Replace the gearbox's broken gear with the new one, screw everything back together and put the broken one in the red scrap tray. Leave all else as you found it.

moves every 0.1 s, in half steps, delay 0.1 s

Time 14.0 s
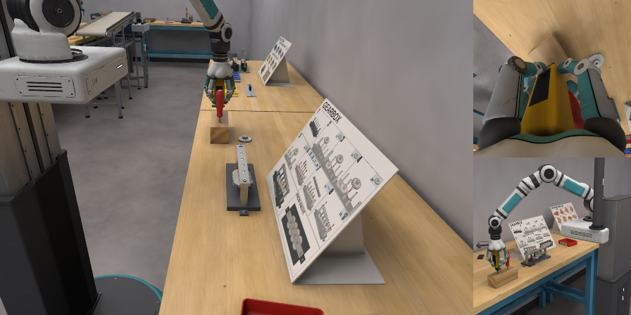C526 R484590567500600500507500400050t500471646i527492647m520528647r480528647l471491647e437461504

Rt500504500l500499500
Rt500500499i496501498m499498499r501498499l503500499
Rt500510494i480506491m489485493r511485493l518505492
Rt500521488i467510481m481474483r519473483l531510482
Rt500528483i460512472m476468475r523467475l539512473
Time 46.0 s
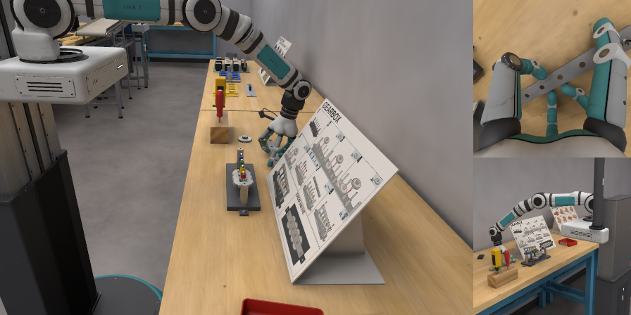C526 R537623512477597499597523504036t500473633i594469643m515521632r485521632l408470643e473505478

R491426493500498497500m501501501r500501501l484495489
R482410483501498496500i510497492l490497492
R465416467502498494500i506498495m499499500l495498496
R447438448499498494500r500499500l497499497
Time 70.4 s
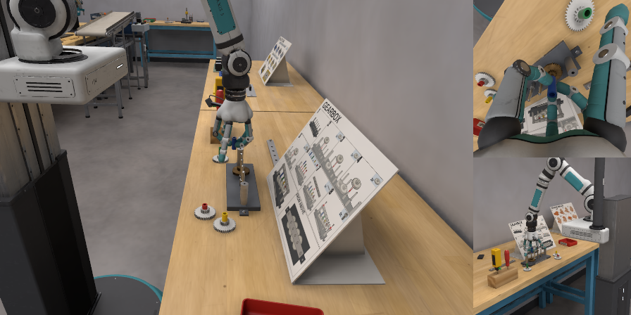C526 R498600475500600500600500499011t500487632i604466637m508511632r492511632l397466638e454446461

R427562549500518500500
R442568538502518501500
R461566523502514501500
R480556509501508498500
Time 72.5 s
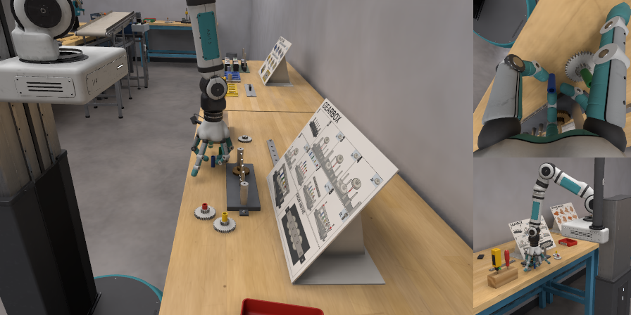C526 R483618486500600501599500484029t500477633i606466636m513518633r487518633l396466637e460458474

R525430479500492500500i504499496
R550434463500486500500i504499496l494498494
R568446450498482499500l496499496
R577460441498480499500i505498495
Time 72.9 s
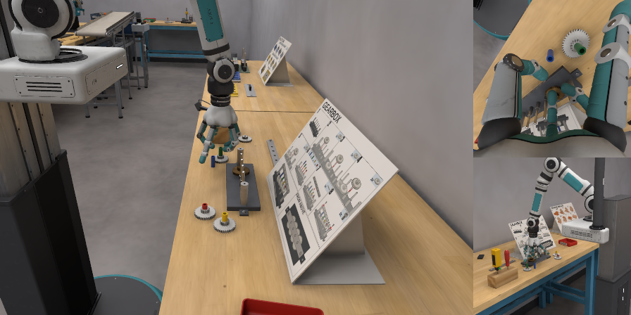C526 R491605480500600501600500492032t500476633i608465634m514519633r486519633l391464633e455448467

R575474442500482500500l498500498
R554502458500488500500
R529532477498492499500i502499498
R510560490i502499498l495498495
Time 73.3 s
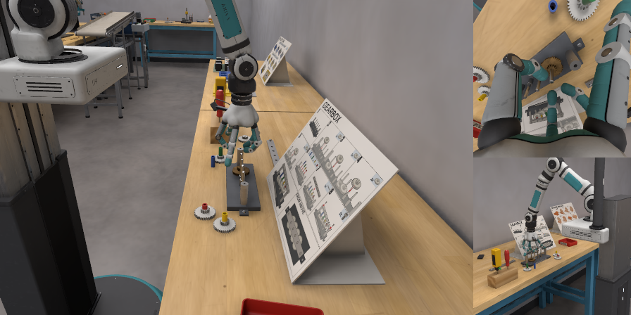C526 R505603470500600501600500503032t500476633i609465633m514519633r486519633l393465634e457449459

R501572496
R498562499
R498542499i504499496
R497520498l498499498
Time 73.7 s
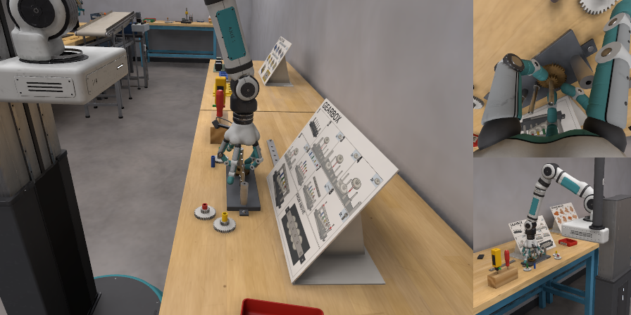C526 R506616470500600500600500504032t500476633i608465633m514519633r486519633l391465633e465459460

hold
hold
R498498499i506498494
Rt500502500i505498496m499499500r501498500l495499496
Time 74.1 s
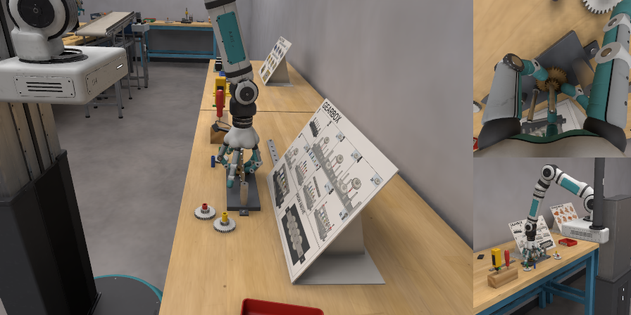C526 R506618470500600500600500504032t500476633i608465633m514519633r486519633l392465633e466461460

Rt500505500m497496500r503496500
Rt500505500r503496500
Rt500505500m497496500r503496500
Rt500505500m497496500r503496500
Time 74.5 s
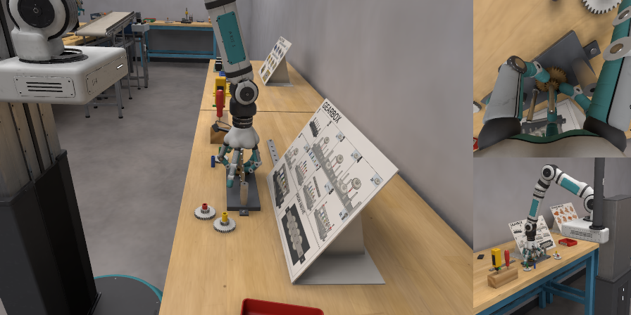C526 R506618470501600500600499504023t500481633i612463629m512516633r488516633l388464630e466461460

Rt500505500m497496500r503496500
Rt500505500m497496500r503495500
Rt500501499m499499499r501499499
Rt500503497i498501502m498498497r502497497l502500501
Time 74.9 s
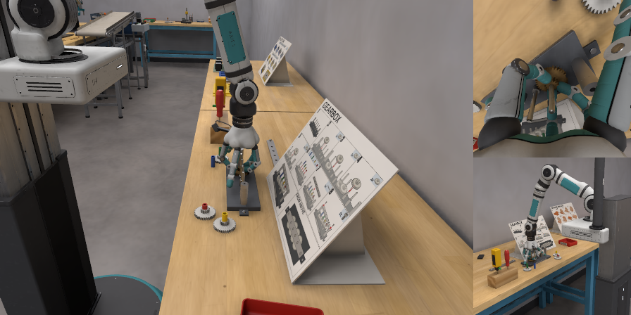C526 R506618470501600500600499504016t500484634i613463629m509513634r490513634l387464629e466461460

Ri494502505l505501504
R498494499l506502505
R498472499i494502505l506502505
R498444499i494502505m499498499l506502505
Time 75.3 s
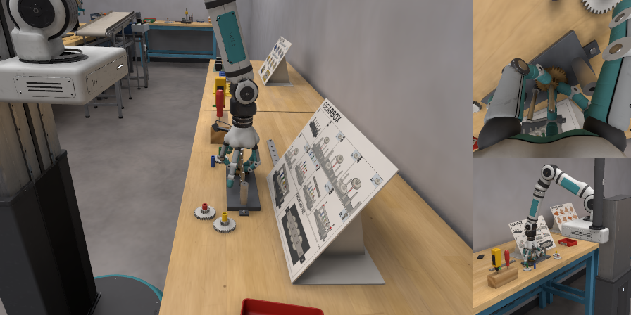C526 R506617470500600500600500504016t500485633i608465633m509513632r490513633l392465633e466461460

R497418498i494502504l506502505
R499408492i494502504l506502504
R503428467i495502504
R507456437500502503500
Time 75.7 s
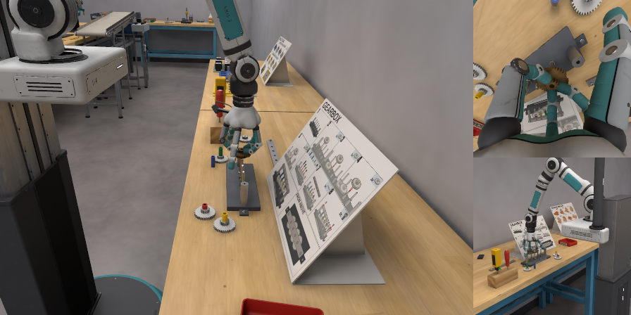C526 R506600469501600500600499504016t500485633i601467638m510513633r490513633l399467639e458450458

R511480412i497501502l502501501
R514494396500504500500i499500500
R513502390
R512504392500504500500i499500500
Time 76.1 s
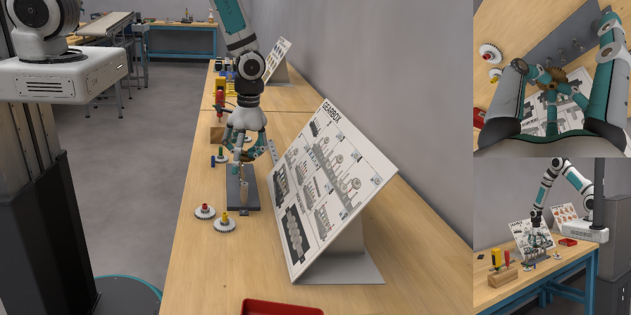C526 R509597449500600501600500502016t500485633i598468641m510513633r490513633l402468640e457446448

R512504392
R512504392498504499500
R513504390498504499500
R512504392497504500500
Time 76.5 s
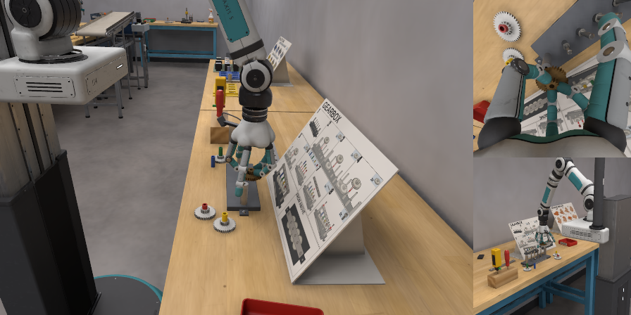C526 R512598423500600501600500499016t500485633i597468641m510513633r490513633l402468640e459449431

R515502392497504500500
R514502393500506500500
R512504392500506500500
R512504392
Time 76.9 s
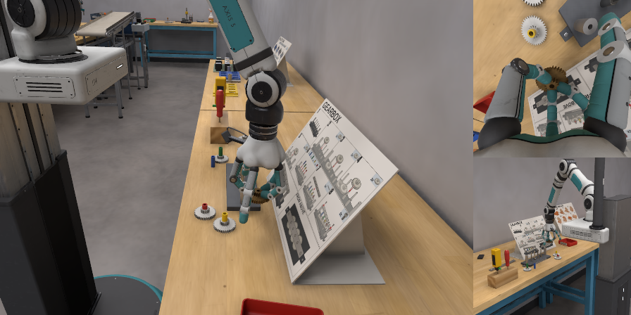C526 R515599403500600501600500496016t500485633i597468641m510513633r490513633l402468640e459452422

R514504393498504499500
R514504393498506499500
R514504393
R514502393497504500500
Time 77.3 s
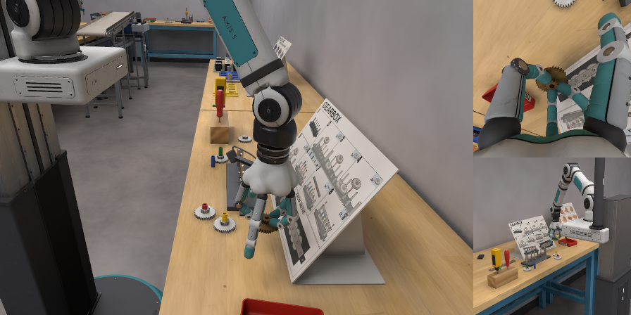C526 R518600379500600501600500493016t500485633i597468641m510513633r490513633l402468640e459459410

R512502395
R512502395500504500500
R514504393500504500500
R514504393498504499500
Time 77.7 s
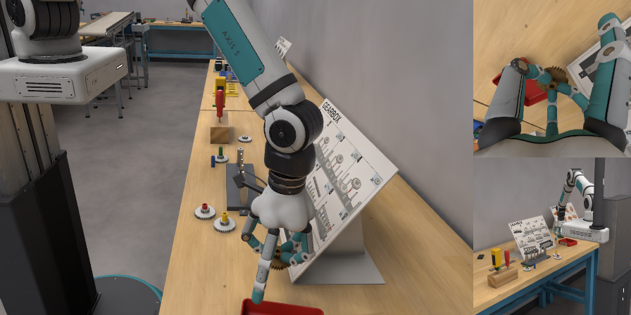C526 R522601356499600501600501490016t500485633i597468641m510513633r490513633l402468640e459469399

R512508395498504499500
R512514402
R509526428498502499500
R504532457
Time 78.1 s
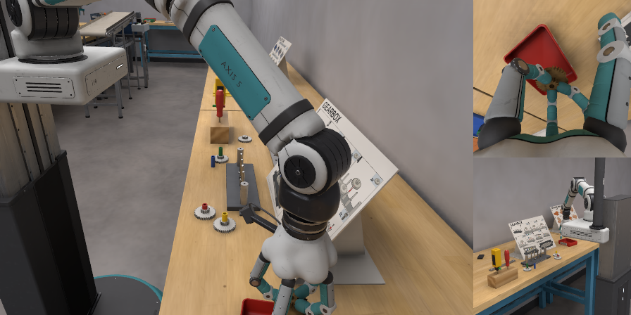C526 R525604334499600501599501488016t500485633i597468641m510513633r490513633l402468640e459484389

R501520483
hold
hold
R498498503
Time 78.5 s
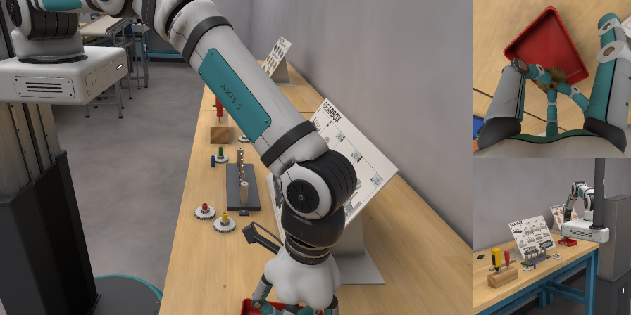C526 R525608330500600500599500488016t500485633i597468641m510513633r490513633l402468640e459492386

hold
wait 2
R498496506
hold
hold
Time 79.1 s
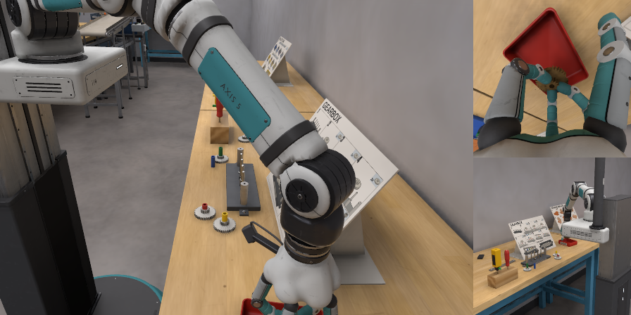C526 R525608331500600500599500488016t500485633i597468641m510513633r490513633l402468640e459492386

hold
R489518507500502500500
R480538512
R483550509
